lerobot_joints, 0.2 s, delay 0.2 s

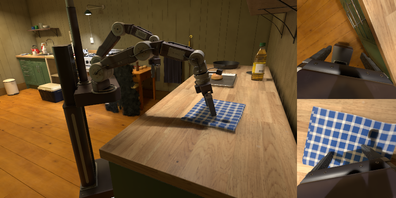R joints 35 61 45 4 57 -14, 556 -518 928, 28 -12 -95, -39 -92 0, 110. L joints -27 33 84 0 63 27, 437 -4 984, 0 0 -100, 0 -100 0, 110. Torso joints 639. Camera 52 -1214 1297, 24 90 -35, 96 -28 -5
{"right_j1.pos": 35.2, "right_j2.pos": 61.2, "right_j3.pos": 44.6, "right_j4.pos": 4.2, "right_j5.pos": 57.0, "right_j6.pos": -14.1, "right_grip.pos": 100, "left_j1.pos": -26.9, "left_j2.pos": 32.7, "left_j3.pos": 84.0, "left_j4.pos": 0.0, "left_j5.pos": 63.3, "left_j6.pos": 26.9, "left_grip.pos": 100, "t1.pos": 639.5}

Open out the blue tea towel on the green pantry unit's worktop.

{"right_j1.pos": 35.0, "right_j2.pos": 61.8, "right_j3.pos": 46.1, "right_j4.pos": 8.0, "right_j5.pos": 49.1, "right_j6.pos": -19.2, "right_grip.pos": 100, "left_j1.pos": -26.9, "left_j2.pos": 32.8, "left_j3.pos": 83.9, "left_j4.pos": 0.0, "left_j5.pos": 63.4, "left_j6.pos": 26.9, "left_grip.pos": 100, "t1.pos": 639.4}
